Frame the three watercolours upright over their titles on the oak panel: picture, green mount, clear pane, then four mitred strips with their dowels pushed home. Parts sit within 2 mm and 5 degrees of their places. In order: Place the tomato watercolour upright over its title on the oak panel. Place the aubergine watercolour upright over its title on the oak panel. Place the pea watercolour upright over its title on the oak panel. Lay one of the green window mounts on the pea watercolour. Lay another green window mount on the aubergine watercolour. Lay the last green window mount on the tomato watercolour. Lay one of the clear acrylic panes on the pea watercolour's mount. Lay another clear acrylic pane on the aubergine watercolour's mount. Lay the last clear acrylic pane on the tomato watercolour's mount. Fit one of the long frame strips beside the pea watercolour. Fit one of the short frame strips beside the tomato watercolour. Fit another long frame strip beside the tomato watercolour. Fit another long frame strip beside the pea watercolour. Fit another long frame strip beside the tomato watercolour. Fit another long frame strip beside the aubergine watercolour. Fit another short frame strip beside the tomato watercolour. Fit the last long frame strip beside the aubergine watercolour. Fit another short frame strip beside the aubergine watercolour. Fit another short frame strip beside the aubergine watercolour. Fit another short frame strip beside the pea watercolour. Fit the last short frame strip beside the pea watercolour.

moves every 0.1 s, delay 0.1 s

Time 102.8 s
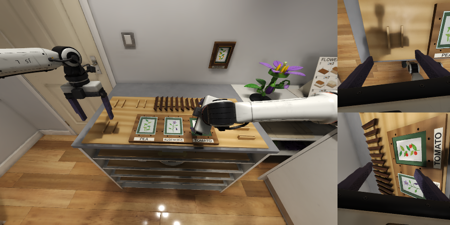C543 R538596348502572569481568429116e606529282 L416596343501599490600500506115e388517281 E503543

R530487506499473474500e519480481
R529487506499473473500e517482481
R529487506499472473500e515482480
R529487506499472474500e514482479
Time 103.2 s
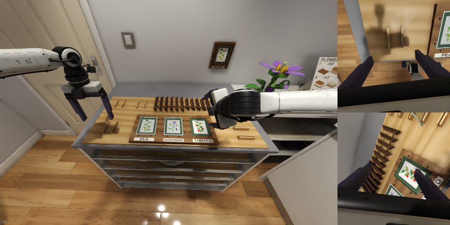C543 R551590351502572569539563433116e615521273 L416597343501599490600500506115e388517281 E503543

R530487507500473474500e514486479
R530487507500473473500
R530487506499473473500
R530488506499474474500e513497480
